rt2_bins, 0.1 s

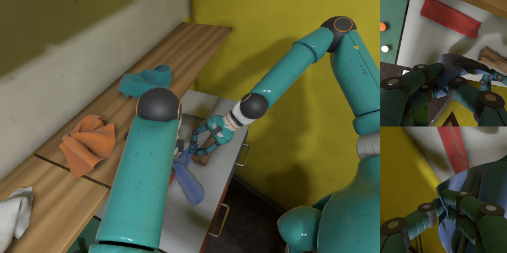R 495 -106 1089, 62 39 -68, -78 34 -52, 0, tips 0 -6 146, 12 5 147, -12 4 148. L 483 40 1191, 20 -14 -97, 31 -93 20, 0, tips 0 3 146, 12 -7 147, -12 -4 147. Base. Camera 236 279 1659, 40 -58 -71, -86 -50 -7

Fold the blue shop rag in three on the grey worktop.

0 127 127 129 123 127 128 255 128 128 128 128 128 128 128 128 128 126 130 125 125 128 141 255 128 128 128 128 128 128 128 128 128 128 128 128
